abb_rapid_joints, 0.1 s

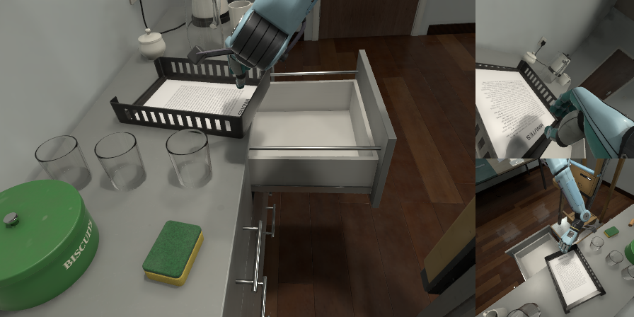R joints -40 50 34 107 62 -62 -43, 611 502 932, 35 11 -93, 89 28 37, 28, tips 15 25 124, 21 69 126, 4 68 125, -13 69 122, -27 71 109. Torso joints 655. Camera -83 382 1299, 74 15 -66, 12 -99 -10
MoveAbsJ [-40.0,49.7,34.4,107.1,61.6,-62.5,-43.1], vmax, fine, tool0;
g_MoveTo 27.7;
Set_thumb [14.5,25.5,124.1];
Set_index [21.2,68.5,125.5];
Set_middle [4.4,67.9,125.4];
Set_ring [-12.5,69.1,121.7];
Set_little [-27.3,70.9,109.1];
Set_torso [654.8];

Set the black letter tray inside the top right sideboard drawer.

MoveAbsJ [-49.2,55.7,35.0,91.0,75.7,-70.6,-51.2], vmax, fine, tool0;
Set_thumb [14.7,26.2,124.1];
Set_index [21.2,68.6,125.5];
Set_middle [4.4,68.1,125.4];
Set_ring [-12.5,68.4,121.8];
Set_little [-27.5,70.4,109.2];
